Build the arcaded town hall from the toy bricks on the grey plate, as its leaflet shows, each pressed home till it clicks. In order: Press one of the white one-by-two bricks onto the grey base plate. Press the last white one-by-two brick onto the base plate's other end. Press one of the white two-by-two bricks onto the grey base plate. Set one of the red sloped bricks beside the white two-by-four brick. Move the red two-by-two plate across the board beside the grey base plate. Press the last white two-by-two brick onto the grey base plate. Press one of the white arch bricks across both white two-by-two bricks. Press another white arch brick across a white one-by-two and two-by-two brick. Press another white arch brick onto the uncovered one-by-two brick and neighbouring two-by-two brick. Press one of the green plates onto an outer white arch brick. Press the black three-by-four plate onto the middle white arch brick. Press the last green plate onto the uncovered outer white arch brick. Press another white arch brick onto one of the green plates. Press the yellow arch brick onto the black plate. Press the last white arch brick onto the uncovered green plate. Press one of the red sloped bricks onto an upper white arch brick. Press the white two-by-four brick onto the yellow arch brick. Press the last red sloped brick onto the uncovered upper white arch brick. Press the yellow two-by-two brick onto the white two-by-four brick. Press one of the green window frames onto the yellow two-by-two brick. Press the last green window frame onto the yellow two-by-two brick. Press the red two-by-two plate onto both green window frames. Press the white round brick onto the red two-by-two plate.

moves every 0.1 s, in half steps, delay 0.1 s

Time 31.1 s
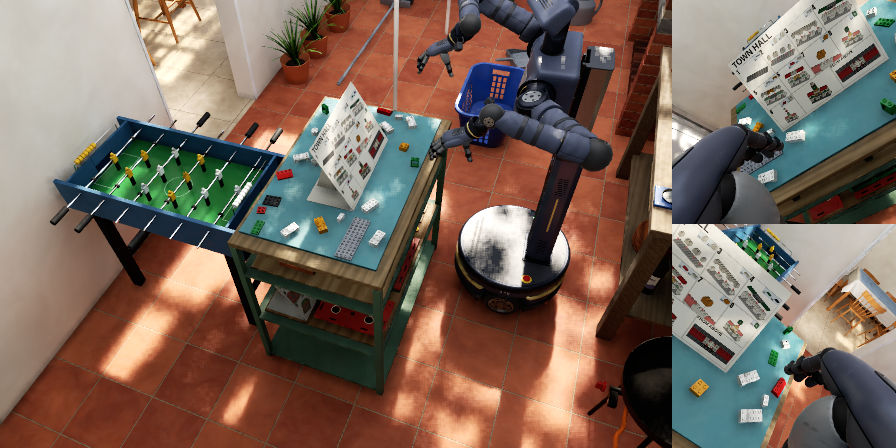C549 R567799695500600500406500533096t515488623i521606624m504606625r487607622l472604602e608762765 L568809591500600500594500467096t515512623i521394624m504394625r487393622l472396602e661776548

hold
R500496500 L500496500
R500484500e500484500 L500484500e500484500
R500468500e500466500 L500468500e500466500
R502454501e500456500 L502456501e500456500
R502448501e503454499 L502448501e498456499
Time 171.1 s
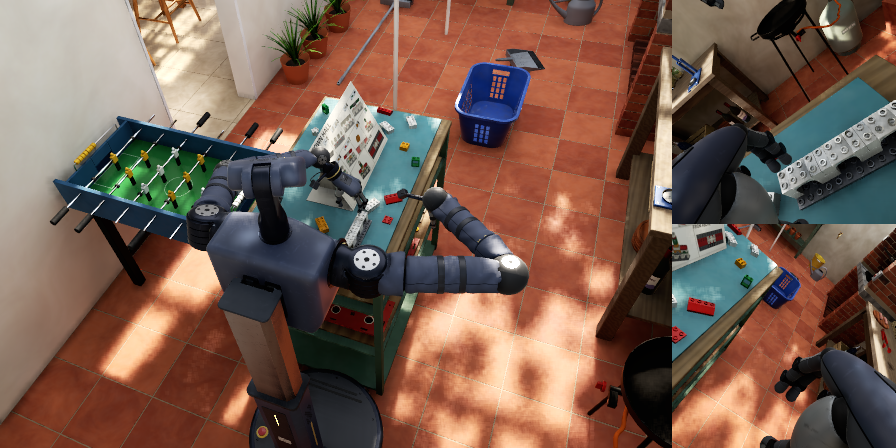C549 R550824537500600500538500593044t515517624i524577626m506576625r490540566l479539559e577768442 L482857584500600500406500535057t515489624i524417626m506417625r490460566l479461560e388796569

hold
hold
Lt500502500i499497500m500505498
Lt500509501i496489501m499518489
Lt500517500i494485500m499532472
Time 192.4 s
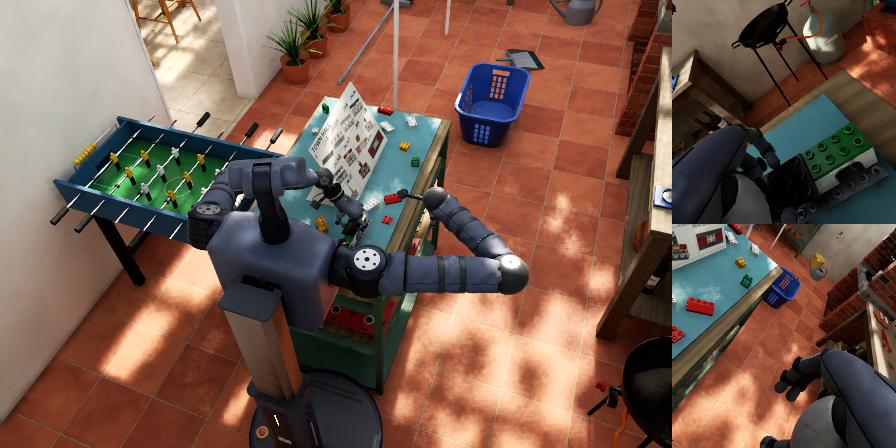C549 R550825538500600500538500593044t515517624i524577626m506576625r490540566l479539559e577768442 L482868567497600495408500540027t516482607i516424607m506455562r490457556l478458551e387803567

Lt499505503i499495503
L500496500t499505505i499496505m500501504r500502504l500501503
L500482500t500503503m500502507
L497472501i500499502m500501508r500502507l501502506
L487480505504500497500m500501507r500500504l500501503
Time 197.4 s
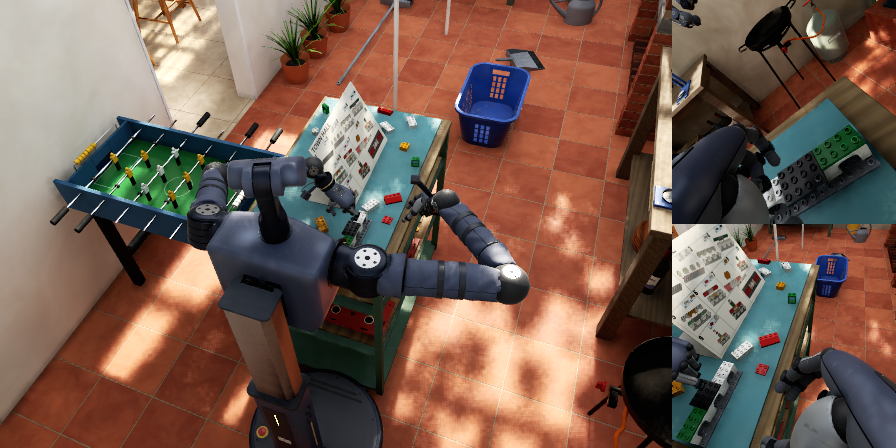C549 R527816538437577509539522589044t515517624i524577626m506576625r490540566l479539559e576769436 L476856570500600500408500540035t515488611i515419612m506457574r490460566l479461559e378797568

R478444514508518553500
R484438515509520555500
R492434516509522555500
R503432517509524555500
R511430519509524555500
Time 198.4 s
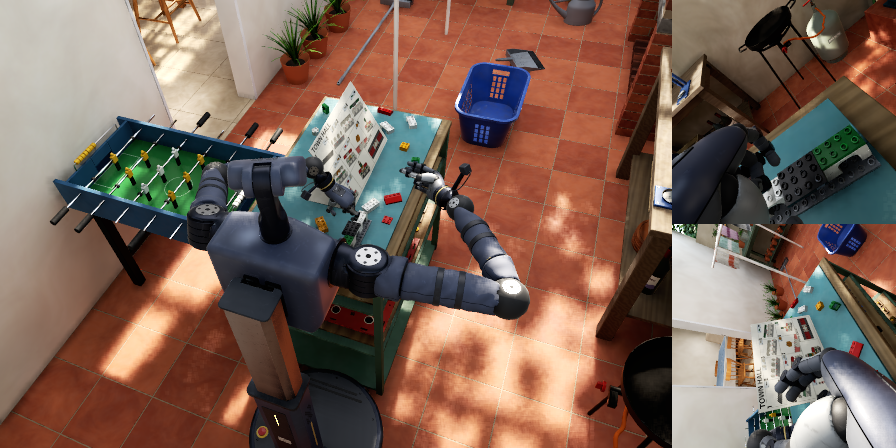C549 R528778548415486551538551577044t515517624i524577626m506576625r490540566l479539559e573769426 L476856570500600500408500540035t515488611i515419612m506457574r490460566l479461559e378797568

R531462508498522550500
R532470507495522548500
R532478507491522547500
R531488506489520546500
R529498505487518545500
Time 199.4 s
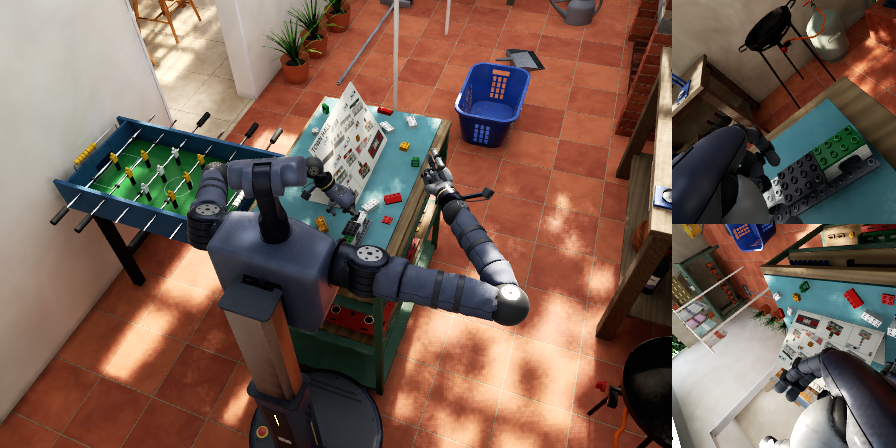C549 R547773552475452584504587550044t515517624i524577626m506576625r490540566l479539559e572768421 L476856570500600500408500540035t515488611i515419612m506457574r490460566l479461559e378797568

R517542493470518550500
R519548489464520556500
R520550485461524563500
R526554479458530575500
R528554474457540586500
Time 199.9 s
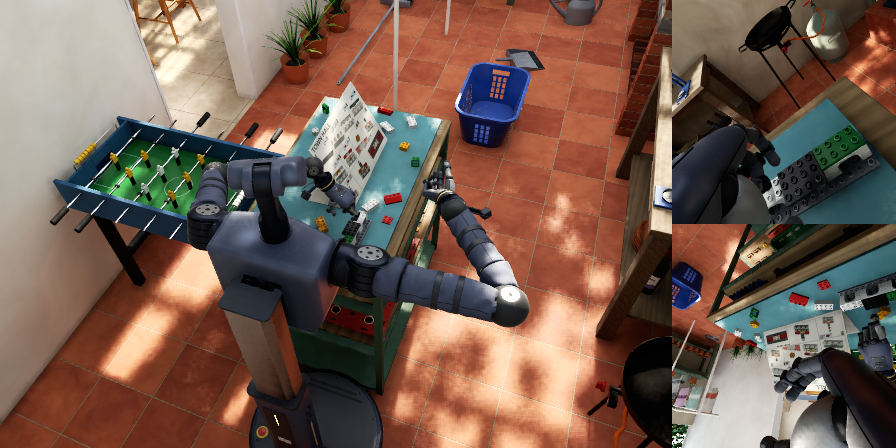C549 R554786549513480597462589524044t515517624i524577626m506576625r490540566l479539559e572767420 L476856570500600500408500540035t515488611i515419612m506457574r490460566l479461559e378797568

R527546471457546586500
R523534471462548579500
R518526471466546570500
R515522469470544563500
R510514469472544560500
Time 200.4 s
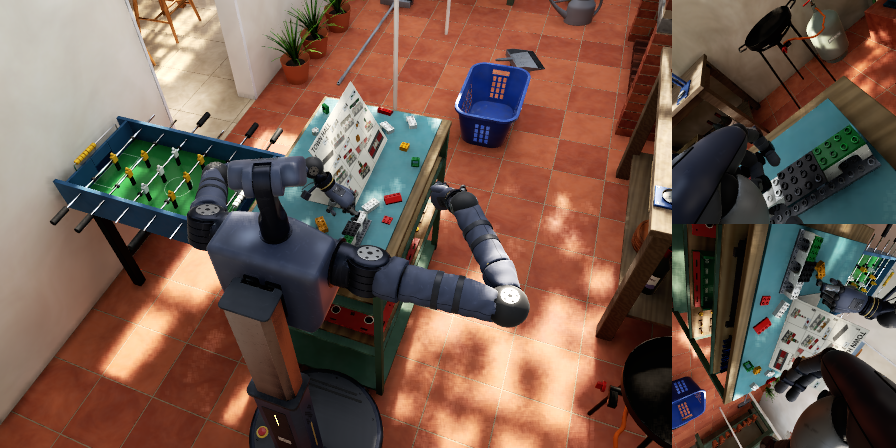C549 R562799540547538580417549525044t515517624i524577626m506576625r490540566l479539559e571767420 L476856570500600500408500540035t515488611i515419612m506457574r490460566l479461559e378797568

R505510471473544556500
R502506472476542551500
R499504473476540546500
R497502474477538544500
R494498475478536542500
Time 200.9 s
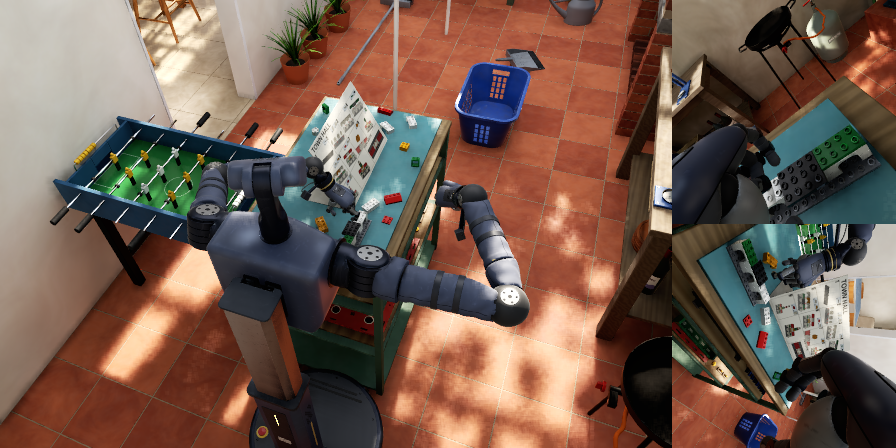C549 R563803531543577547416516552044t515517624i524577626m506576625r490540566l479539559e571767420 L476856570500600500408500540035t515488611i515419612m506457574r490460566l479461559e378797568

R491496476479534539500
R491494478479532534500
R490492480481530531500
R491492482482526529500
R491492482485524526500
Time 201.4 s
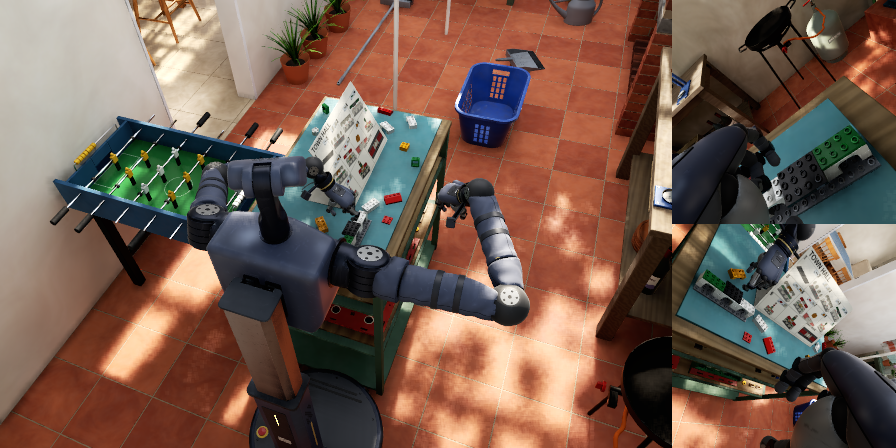C549 R559802524524595520433501574044t515517624i524577626m506576625r490540566l479539559e572767420 L476856570500600500408500540035t515488611i515419612m506457574r490460566l479461559e378797568

R492490485486522524500
R491490487486518520500
R492492489488516516500
R494494490491514514500
R494494493492512512500
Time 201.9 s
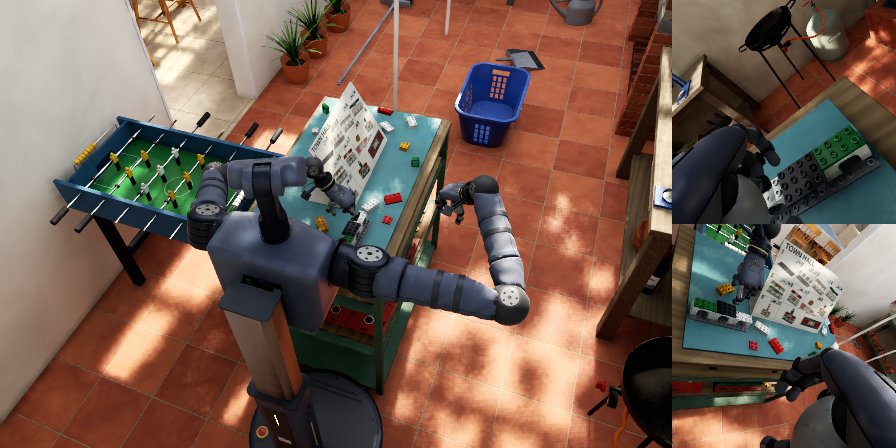C549 R556800519506600505448499585044t515517624i524577626m506576625r490540566l479539559e572767421 L476856570500600500408500540035t515488611i515419612m506457574r490460566l479461559e378797568

R496496494493508510500
R497496496495504506500
hold
R498500499500502500500
hold
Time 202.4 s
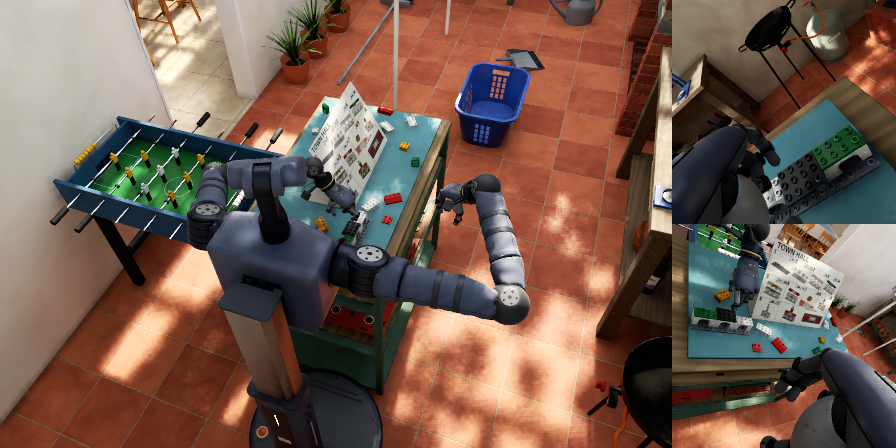C549 R556799518500600500452500588044t515517624i524577626m506576625r490540566l479539559e572767421 L476856570500600500408500540035t515488611i515419612m506457574r490460566l479461559e378797568

hold
hold
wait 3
R501500498
hold
hold
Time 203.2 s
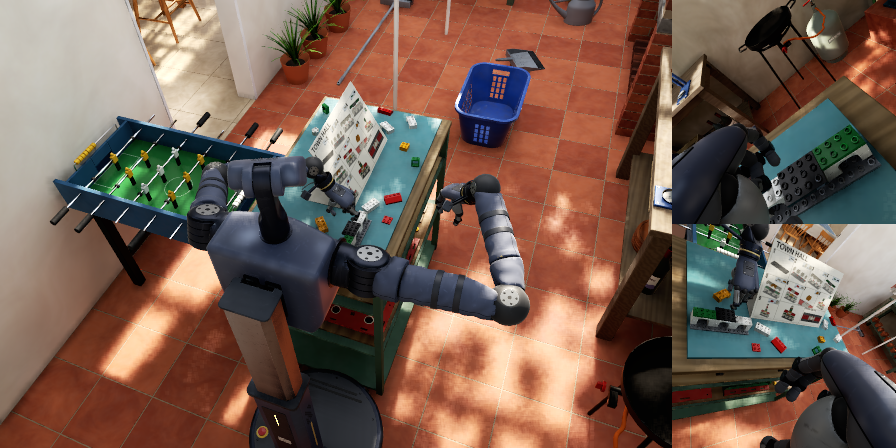C549 R555799518500600500453500588044t515517624i524577626m506576625r490540566l479539559e572766420 L476856570500600500408500540035t515488611i515419612m506457574r490460566l479461559e378797568

hold
B500500501
B500500506
B500500513
B500500521
R496498503 L497500501 B500500527
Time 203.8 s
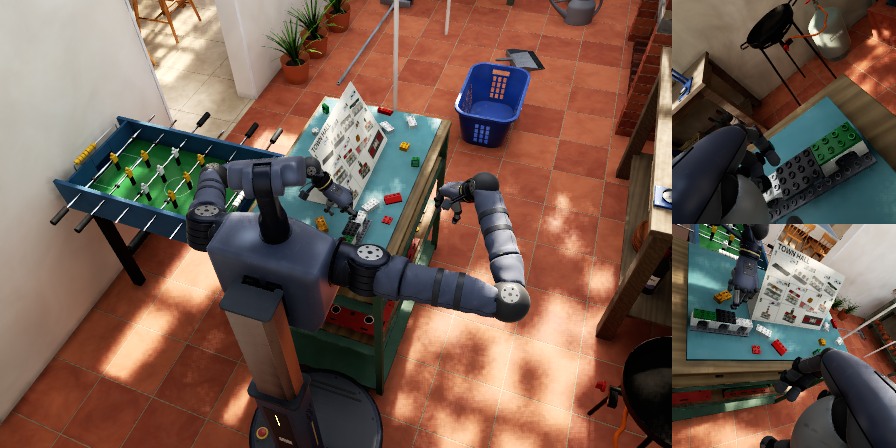C549 R554799521500600500451500587044t515517624i524577626m506576625r490540566l479539559e572766423 L473856571500600500407500537035t515488611i515419612m506457574r490460566l479461559e376797567

B500500534
B500500540
B500500545
B500500551
L498500499500498500500 B500500556
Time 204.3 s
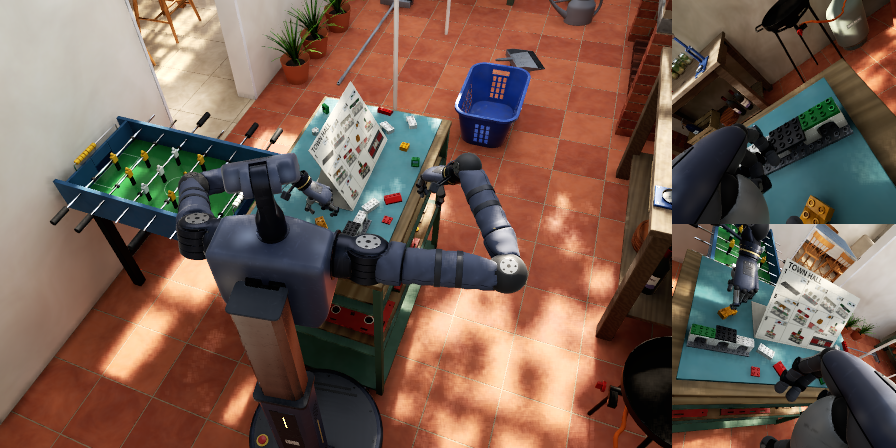C549 R543799538500600500439500579044t515517624i524577626m506576625r490540566l479539559e575766442 L456856575500600500403500523035t515488611i515419612m506457574r490460566l479461559e361797558

R497500501 B500500561
B500500565
L498500499 B500500570
B500500573
R498500499500498500500 B500500576
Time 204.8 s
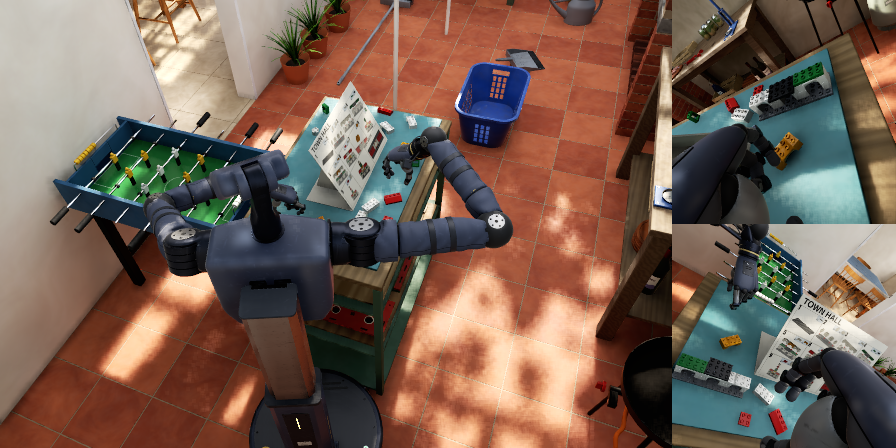C549 R519799562500600500421500561044t515517624i524577626m506576625r490540566l479539559e574767476 L425856576500600500400500498035t515488611i515419612m506457574r490460566l479461559e338797537

B500500579
B500500581
L498500499 B500500582
B500500583
B500500584
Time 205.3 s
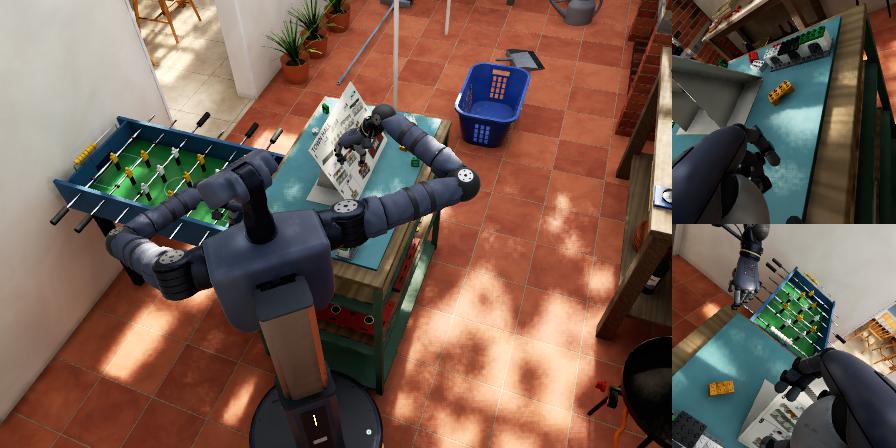C549 R482799582500600500406500533044t515517624i524577626m506576625r490540566l479539559e561767516 L388856567500600500405500468035t515488611i515419612m506457574r490460566l479461559e318797504

B500500584
B500500583
B500500581
B500500579
B500500577
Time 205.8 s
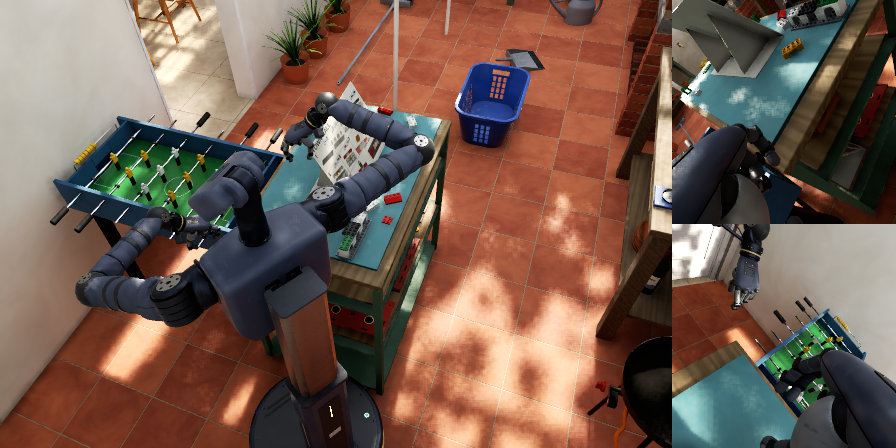C549 R440799590500600500400500502044t515517624i524577626m506576625r490540566l479539559e535767553 L355856547500600500420500440035t515488611i515419612m506457574r490460566l479461559e308797465

B500500574
B500500570
B500500566
B500500562
B500500557
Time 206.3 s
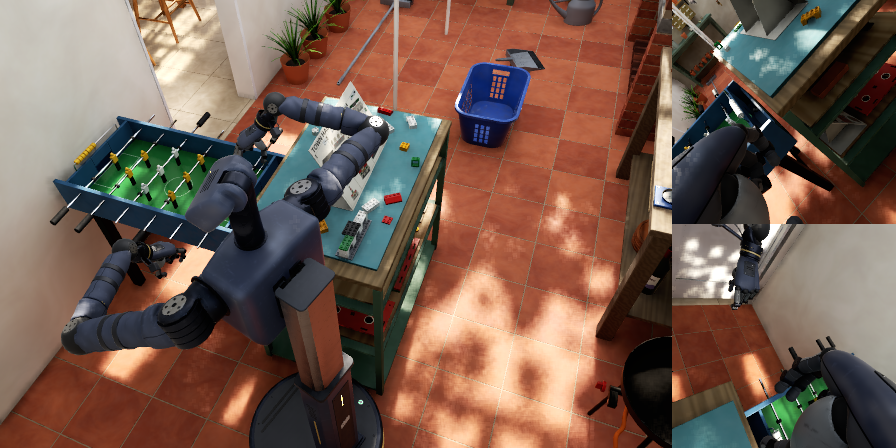C549 R403799586500600500403500475044t515517624i524577626m506576625r490540566l479539559e504767576 L333856522500600500440500420035t515488611i515419612m506457574r490460566l479461559e310797429

B500500552
R502500501 L502498501 B500500546
B500500540
L501500503 B500500534
B500500527
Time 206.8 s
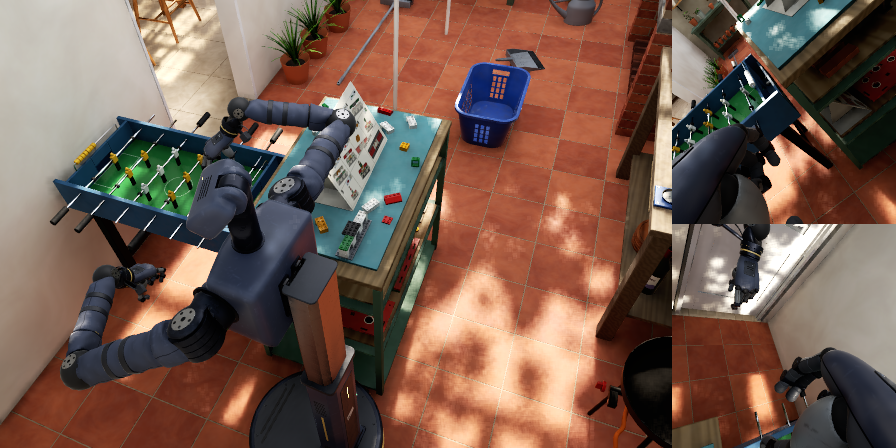C549 R380799578500600500409500458044t515517624i524577626m506576625r490540566l479539559e480767587 L323856502500600500455500411035t515488611i515419612m506457574r490460566l479461559e317797406

R502500501500502500500 B500500521
B500500514
R504498502 L502500501 B500500508
hold
R502500501 L502500501500502500500
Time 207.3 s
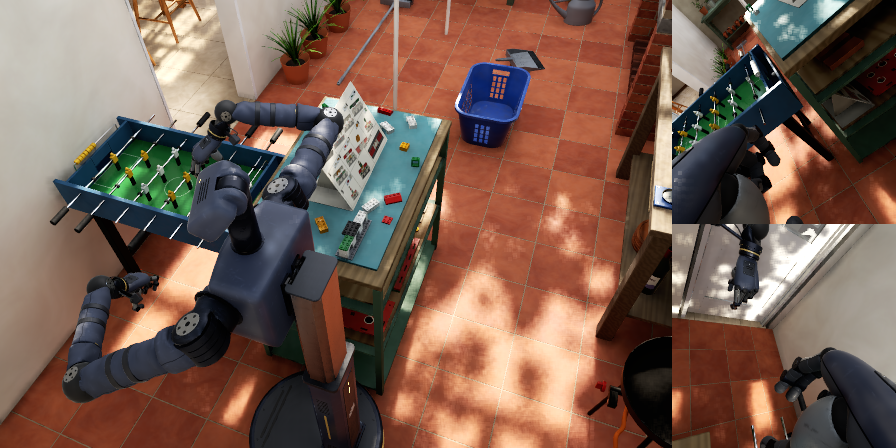C549 R373799575500600500411500454044t515517624i524577626m506576625r490540566l479539559e470766590 L320856496500600500460500408035t515488611i515419612m506457574r490460566l479461559e321797398

hold
hold
hold
B499500500
B493500503
B481500508
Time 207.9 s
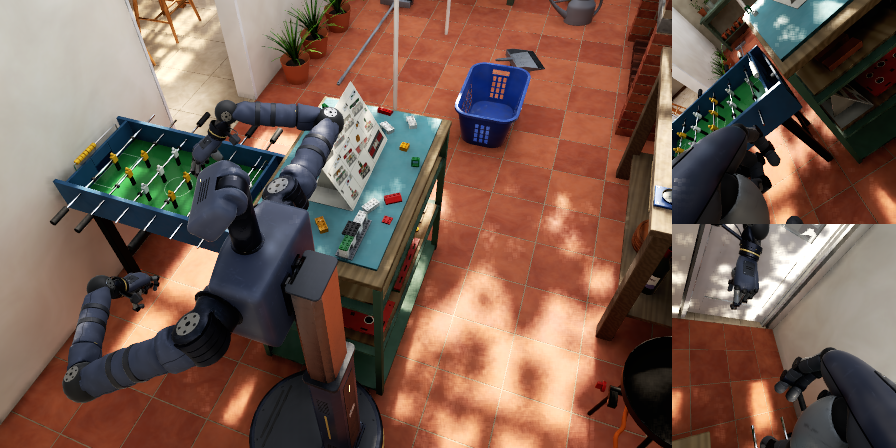C549 R373799575500600500411500454044t515517624i524577626m506576625r490540566l479539559e470766590 L320856496500600500460500409035t515488611i515419612m506457574r490460566l479461559e321797398

B468500514
B457499518
B448499522
B441499524
B438499525
